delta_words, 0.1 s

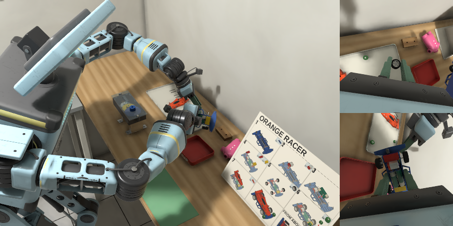R 91 882 1077, 36 57 74, 23 -82 52, 39. L 110 933 1228, 52 84 -17, -2 -19 -98, 24. Base. Camera 1039, -1 62 78, 100 2 0

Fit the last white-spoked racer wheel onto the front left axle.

R right 0 close 9 L left 6 up 37 near 42 tipnear 12 cw 12 close 9
